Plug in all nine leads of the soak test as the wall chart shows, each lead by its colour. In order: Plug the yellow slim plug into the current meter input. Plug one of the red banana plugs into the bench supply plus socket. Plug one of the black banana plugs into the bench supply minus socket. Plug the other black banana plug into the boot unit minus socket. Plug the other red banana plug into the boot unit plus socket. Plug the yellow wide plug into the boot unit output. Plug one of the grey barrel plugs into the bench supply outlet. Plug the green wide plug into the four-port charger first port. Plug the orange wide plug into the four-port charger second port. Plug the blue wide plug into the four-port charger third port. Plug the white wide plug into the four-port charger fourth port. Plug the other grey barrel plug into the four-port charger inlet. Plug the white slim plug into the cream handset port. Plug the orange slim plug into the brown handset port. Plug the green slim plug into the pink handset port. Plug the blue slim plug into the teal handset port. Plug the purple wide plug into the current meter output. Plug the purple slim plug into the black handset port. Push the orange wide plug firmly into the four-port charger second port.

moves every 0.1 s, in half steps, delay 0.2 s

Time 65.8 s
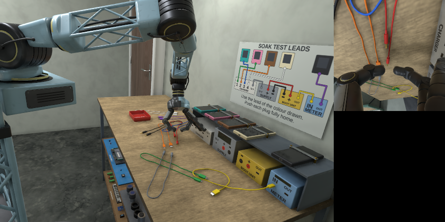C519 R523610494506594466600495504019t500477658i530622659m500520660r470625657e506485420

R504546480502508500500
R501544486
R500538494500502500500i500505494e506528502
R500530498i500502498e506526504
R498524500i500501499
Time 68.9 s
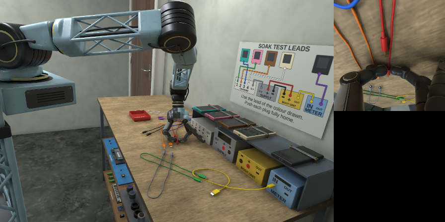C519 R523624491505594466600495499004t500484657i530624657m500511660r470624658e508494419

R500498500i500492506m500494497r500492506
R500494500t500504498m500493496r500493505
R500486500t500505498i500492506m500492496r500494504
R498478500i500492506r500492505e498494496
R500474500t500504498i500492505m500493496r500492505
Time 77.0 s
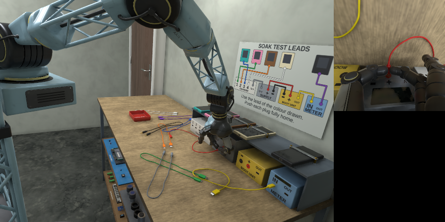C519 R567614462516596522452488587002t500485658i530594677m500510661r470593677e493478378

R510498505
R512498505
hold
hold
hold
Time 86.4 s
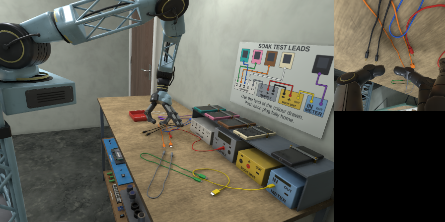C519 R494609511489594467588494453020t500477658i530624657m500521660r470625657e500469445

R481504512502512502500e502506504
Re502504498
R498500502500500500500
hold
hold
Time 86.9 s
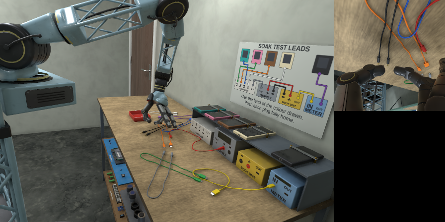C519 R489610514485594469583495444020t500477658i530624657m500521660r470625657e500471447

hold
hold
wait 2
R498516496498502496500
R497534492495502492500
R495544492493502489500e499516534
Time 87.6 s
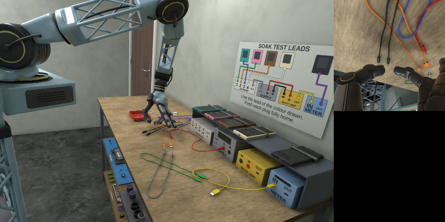C519 R489610514485594469583495444020t500477658i530624657m500521660r470625657e500471447

R496544494493504489500e501522532
R498538496
R500532498498500496500
R500526500
R500518500
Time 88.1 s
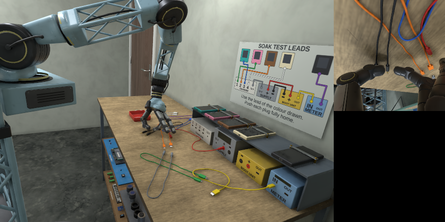C519 R488621513491593464580486442020t500477658i530624657m500521660r470625657e500476455

R500516498500500500500
R498514496
Rt500497503
Rt500496504
Rt500495505
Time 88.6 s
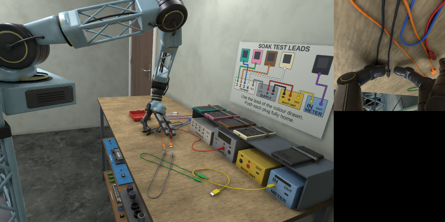C519 R488623513491593465580487442017t500480655i530624657m500521660r470625657e501477455

hold
Rt500494506
Rt500494506
Rt500493506
hold
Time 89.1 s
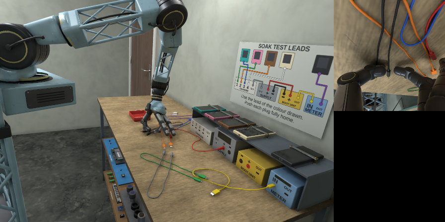C519 R488623513490593465580487442017t500480656i530624657m500521660r470625657e501477455

Rt500493505
hold
Rt500493505
Rt500498503m500498500
R496508496498496498500t500503501m500495500
R496504496498492498500t500504501m500495500
Rm500495500
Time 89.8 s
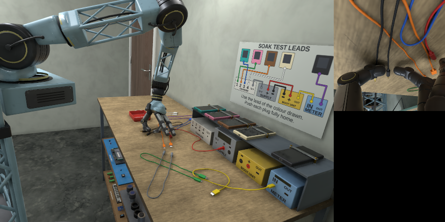C519 R488623513490593466581487442015t500480657i530624657m500519660r470625657e501477455

Rt500503501m500495500
R498502500t500502501m500495500
Rt500503501m500495500
Rt500503501m500495500
Rt500503501m500496500
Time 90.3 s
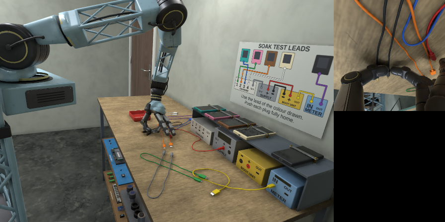C519 R488623513492593465582486445003t500486657i530624657m500512660r470625657e500476456

Rt500504501m500497500
Rt500500499i500500501m500497498r500499500
Rt500501498i500498502m500494496r500496503
Ri500494505r500493506
R502498502t500502499i500493506
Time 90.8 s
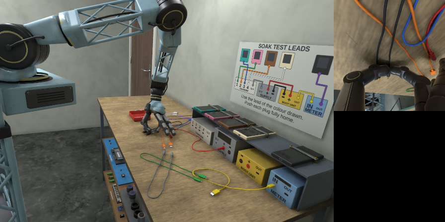C519 R488623513492593465582486445000t500488658i530625656m500509661r470623658e500476456

R505492506i500492506r500493505e500502500
R507484511i500492506m500495498r500492506e500500498
R509478513t500503499i500492506m500494497r500492506
R509474511i500492505r500492505
R505474508t500504498i500492505m500493496r500492505
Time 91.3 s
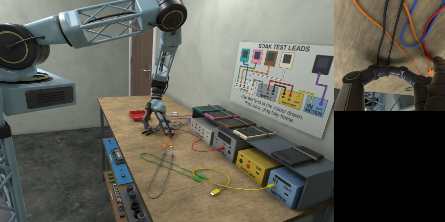C519 R490620515492593465582486445000t500488657i530613666m500507660r470612667e500476456

R504484504i500492505r500492505
Ri500492505r500492505
R500500500t500502499i500492504m500495497r500492504
Rt500500499i500496502m500498499r500498501
R498496500t500499500i500501499m500499499r500502498
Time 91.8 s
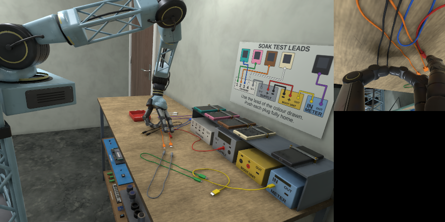C519 R491617516492593464582486445000t500489657i530602673m500507660r470601674e499473456

R500484500t500497500i500509495m500502499r500510495
R500472500t500493501i500516490m500509500r500516490e497484492
R500466498500506500500t500490501i500516490m500512501r500516489e497482484
R500470496500512502500i500515489m500511501r500514490
R498472494502520504500i500512491m500506500r500511491
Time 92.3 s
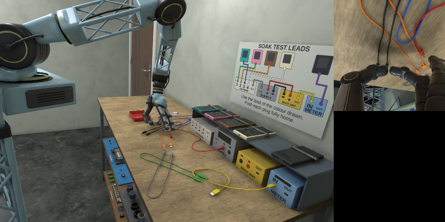C519 R490612516492593465581486444009t500482658i530613666m500515660r470613666e499470454

R495476490505526506500t500499500m500502500r500507494
R493486481505530506500
R492498477505528506500e510506449
R493512481505524506500e512514457
R495518486504520506500e510516471
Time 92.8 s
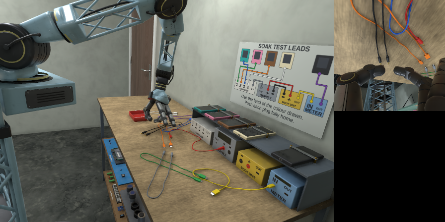C519 R489607513482594470569490428019t500478658i530625657m500520660r470624657e499467447

R499514492
hold
hold
hold
hold
hold
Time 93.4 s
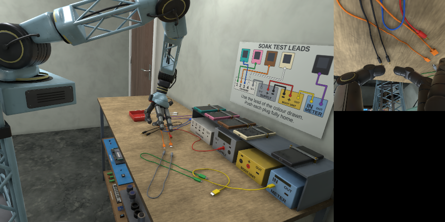C519 R488610511476594474561494421019t500478658i530625657m500520660r470624657e501470441

hold
R494518498500504498500
R488536495498504496500
R487546493496504496500e504520522
R490542495494504496500e506524521
R494538496
R498532500
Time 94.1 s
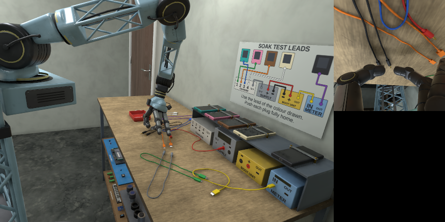C519 R486617510477594473558491419019t500478658i530625657m500520660r470624657e501472444

R498526500
R500518500
R498514498
Rt500497502
R496510496
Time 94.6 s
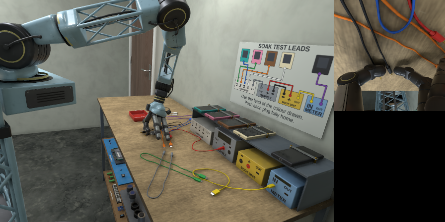C519 R486623510477594473557491419017t500480656i530625657m500520660r470624657e502477446

Rt500496503
hold
Rt500496504
Rt500495504
hold
Rt500495505
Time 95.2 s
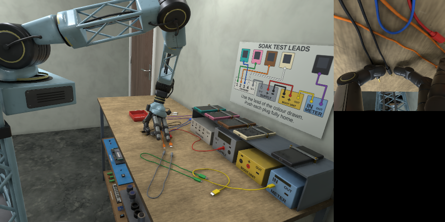C519 R486623510477594474557491418018t500479656i530625657m500520660r470624657e502477446

hold
Rt500495505
Rt500494504
Rt500494504
Rt500499502m500498500
R494506502498496498500t500504501m500495500
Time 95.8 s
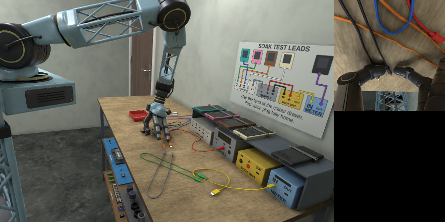C519 R486623510477594474557491418018t500479658i530625657m500520660r470624657e502477446

R494504502498494498500m500495500
Rt500504501m500495500
Rt500503501m500495500
Rt500503501m500495500
R498504500t500499500m500499499
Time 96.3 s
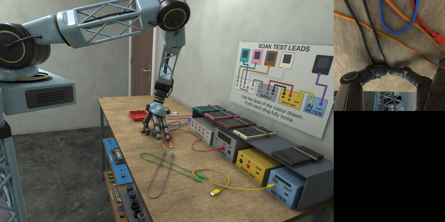C519 R486623510478594474559491420007t500484657i530625657m500515660r470624657e502476446

Rt500501499i500498501m500495497r500498502
Ri500497503r500495504
Rt500502499i500496504m500494497r500494505
R498502498498500500500i500494505r500495504
Rt500503499i500497502m500493497r500496504
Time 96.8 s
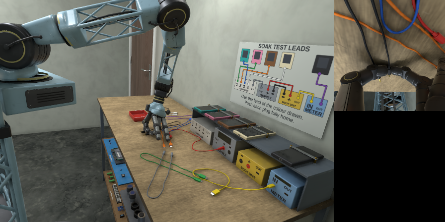C519 R486624510478594473559491420004t500485657i530623658m500513660r470621660e502477447

R500502500i500498502r500496503
R502498502t500504498i500496503m500492496r500496503
R506494504t500505498m500491496r500499501e500502498
R511486507i500497502m500490495r500497502e500500496
R513478509t500506497i500497502r500498501
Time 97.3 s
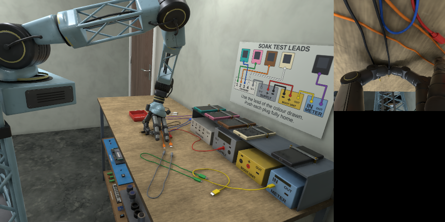C519 R486623510478594473559490420004t500485657i530616664m500512660r470615665e502477447

R511472509t500507497i500496502m500489494r500499500
R507474507t500507496i500496503m500488493r500497502
R504484502
Rt500508495i500497502m500486492r500495503
R500500500
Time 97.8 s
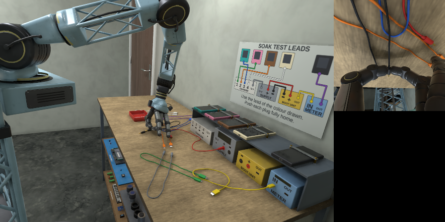C519 R489617512479594472559490420003t500485658i530611667m500512660r470612667e501474447

Rt500509495m500485491r500497502
Rt500510494i500498501m500484490r500498501
R500496500i500497502m500483490r500497502
R500476502t500511494i500496502r500497502e497488492
R500452500i500496502m500482489r500496502e491472485
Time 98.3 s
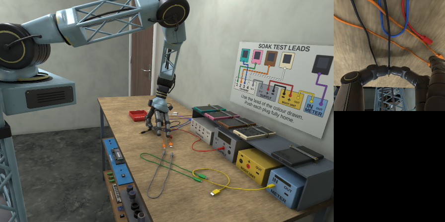C519 R489617512478594472559490420003t500485658i530607670m500512660r470607670e501474447

R500426500t500512493i500495502m500481488r500495502e484452481
R500408498i500495502r500495503e478438476
R502398498t500512492i500495503m500480487r500495502e474434472
R504398494i500496502r500495502e472438470
R513416485498494502500i500496502r500496502e476452470
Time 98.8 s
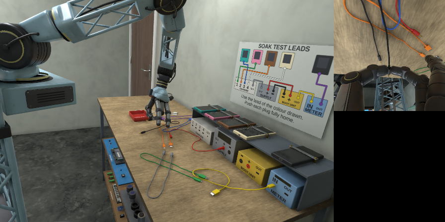C519 R489600512479594473559490420003t500485658i530600673m500512661r470600674e498464442

R522442476498486502500e484468473
R537476463500474502500e494488471
R546500452500462502500e502500472
R551514446498452500500e506508474
R550516448498446500500e504506476
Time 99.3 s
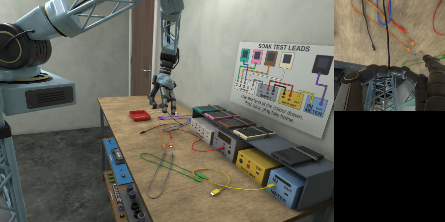C519 R496585504483594469572491432003t500485658i530596675m500512661r470596676e493453433

R546516450498442500500e502502476
R544514451498440498500e500498474
R540512455500440498500e498496474
R537512459500440498500e494494469
R535510461500442498500e492492469
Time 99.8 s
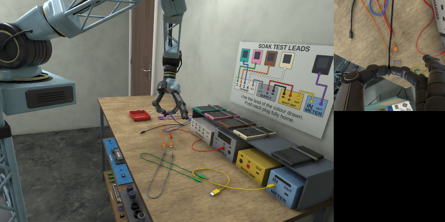C519 R508589493499594465595490472003t500485658i530596676m500512661r470596676e494454427

R535510461498442498500e493492465
R535510463500442498500e493492461
R533510463500440500500e491492457
R533510465500440498500e488490453
R531510464500442498500e486492451
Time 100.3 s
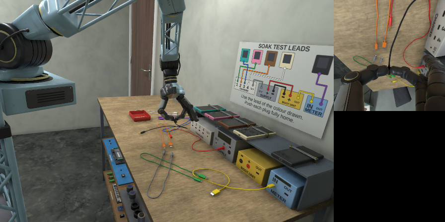C519 R519592482520593470595490530003t500485658i530596676m500512661r470595676e492452415

R531510464500442498500e486494445
R533508463502442500500
R533510463502442500500
R533510463500442498500
R533510463500442498500e479498436
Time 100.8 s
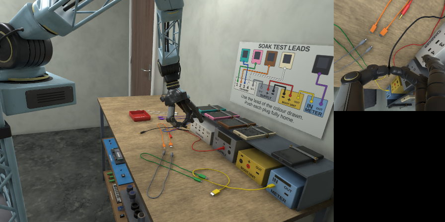C519 R528595472532593485566489575003t500485658i530596676m500512661r470595676e488450401

R535510461502442500500e478502430
R537510459502442500500e477502432
R537510459502442500500
R535514459502444500500
R537514459502446498500e480490472
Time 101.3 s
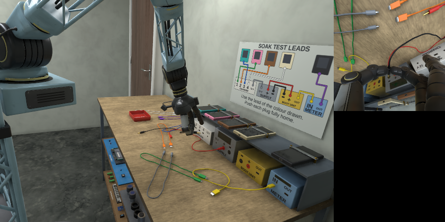C519 R536597464536593502523489597003t500485658i530596676m500512661r470595676e484449389

R535514461502452498500
R533512467502460500500
R529514468500464500500
R531516468500466500500e500522470
R531520468502468500500e501546442
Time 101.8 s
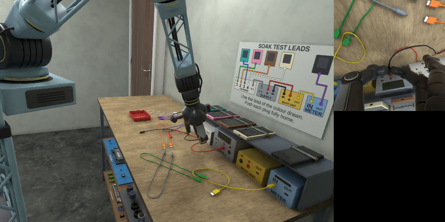C519 R546601454531593519476488596003t500485658i530596676m500512661r470595676e480449381

R531522466502470500500e499572418
R535528469500474500500e501584418
R538532477500478500500e507582440
R545536494500486498500e518570473
R549538510
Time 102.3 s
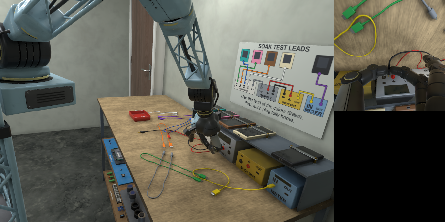C519 R554607447525593526454488588003t500485658i530596676m500512661r470595676e480462366

R547532520
R537522517
R523510510
hold
hold
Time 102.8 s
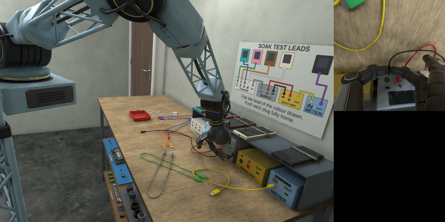C519 R565615449524593527451488586003t500485658i530596676m500512661r470595676e487477366

R500500500
hold
hold
hold
hold
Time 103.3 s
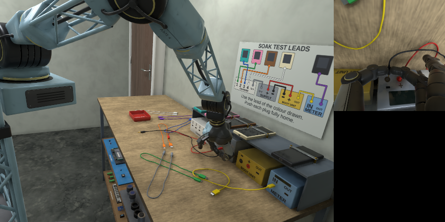C519 R566615450525593527451488586003t500485658i530596676m500512661r470595676e487477366

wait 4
R506498500t500515491m500476484r500499500
R512498503t500515490i500499501m500475483
R516498503t500516490
R514498505
R512500505
R510502505
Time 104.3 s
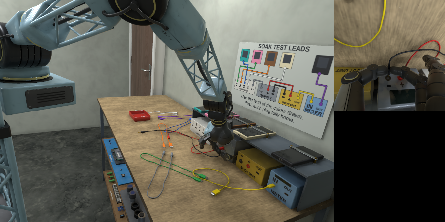C519 R568615450525593527451488586003t500485658i530595676m500512661r470594676e487478366

R510504505
R507504507
R508502505
R510500505
R512498505
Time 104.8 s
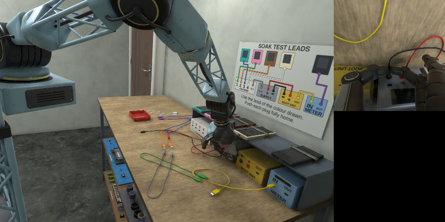C519 R570615451525593527451488586003t500486658i530595676m500512661r470594676e489480368

R513498507
R515496507
R515494507
hold
R508498505
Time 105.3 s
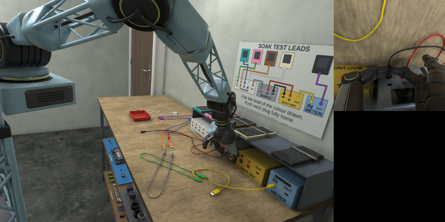C519 R571615452525593527451488586003t500486658i530595676m500512661r470594676e489481368

R506498504
R504498506
Re500506498
R504498506
hold
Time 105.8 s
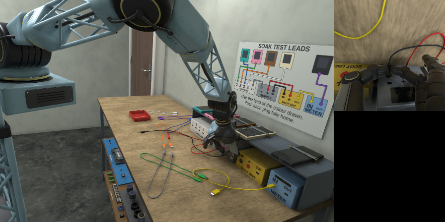C519 R572615452525593527450489586003t500486659i530595676m500512661r470594676e489481368

hold
R504496502498502504500
R502496498495500510500
R504496500495500510500
R504496500497502508500
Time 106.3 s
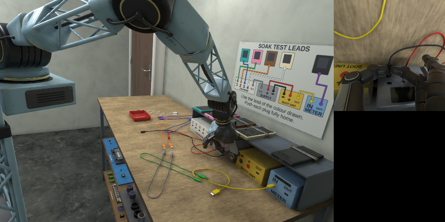C519 R572615452524594526450489586003t500486659i530595676m500512661r470594676e489481368

R506496502
R508496505
R510496505500502500500
R513498507
hold
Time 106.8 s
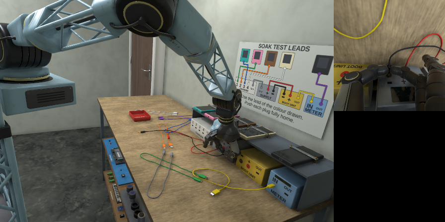C519 R572614452518595524450488586003t500486659i530595676m500512661r470594676e491483369

hold
hold
R508498503t500508495m500486492
R506498502t500500501m500499500
R504498498t500499500m500501500
R498500496502504500500
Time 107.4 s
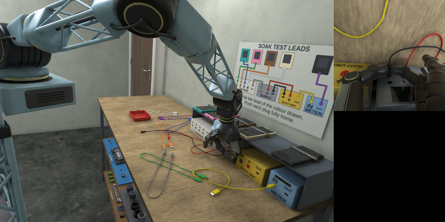C519 R572614452518596524449488585003t500486659i530595676m500512661r470595676e491484369

R490502495504502500500t500498500m500501500
R482502495506502498500t500498500i500502499m500501500r500502499
R482508497506500498500t500495500i500504498m500505500r500504498
R488512497506498500500t500496499i500516491m500505499r500516491
R494510500504498500500i500519489m500503499r500520489
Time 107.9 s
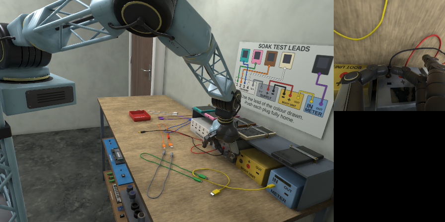C519 R570615451519595526449486585007t500484659i530595676m500514661r470595675e489483366

R498504498502500500500t500499499i500519488r500516490
Ri500514490r500512492
Ri500509492r500510492
R500500500i500505495
Ri500503497
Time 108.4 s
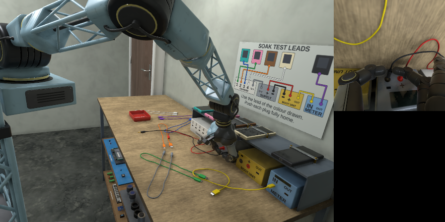C519 R569616451518594529449484584013t500480658i530620661m500517660r470619662e488485365

Rr500502498
Ri500502499
hold
hold
R496504502t500502500m500498500
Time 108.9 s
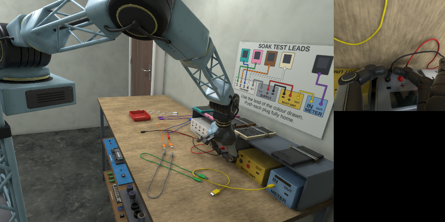C519 R569616451518594529449484584013t500480658i530625656m500517660r470624657e488485365

R494506502t500505500m500495500
R494506502m500495500
R498502502t500504500m500495500
Rt500504500m500495499
R502498502m500495499
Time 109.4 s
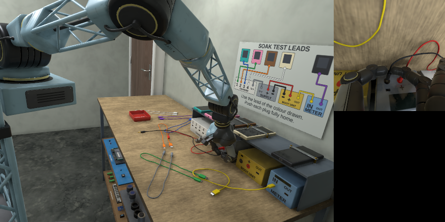C519 R568617451518594529449484584005t500484658i530625657m500513660r470624657e489485365

R502496502500500502500t500499500m500499499
R502494504498500504500t500502498i500498501m500494497r500498502
R504496504t500505497i500494505m500490495r500494505
R508498505t500507496i500493506m500488493r500493506
R510500505i500492506r500492506
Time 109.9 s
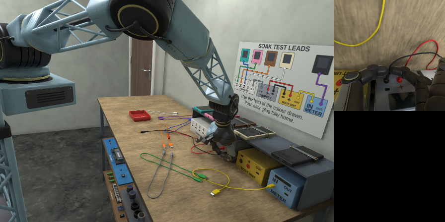C519 R568617452517595528449484585001t500486657i530623658m500510660r470623658e489485365

R510500505i500492506m500489494r500492506
R509500507i500492506r500492506
R509500507i500492505r500492505e504512500
R511500507i500492505r500492505
R514498505i500492505r500492505
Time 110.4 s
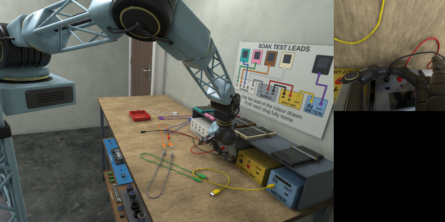C519 R569617453517595528449484585000t500487657i530612667m500509659r470611667e490486367

R513498507i500492505r500492505
R513498507i500493504r500491504
R513498507
R515500509r500495502
hold
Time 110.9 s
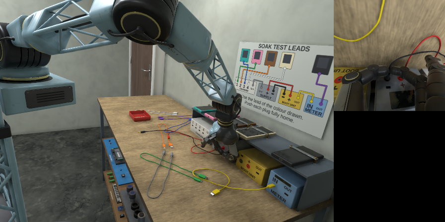C519 R571617453517595528449484585000t500487657i530600675m500510659r470598675e490487366

hold
R515498507i500498500
R516498505
Ri500498501
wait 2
R512498505t500504498i500501499m500490495r500503499
R508498503t500499500i500513493m500498498r500513493
R506500500t500493501i500523486m500507500r500520488
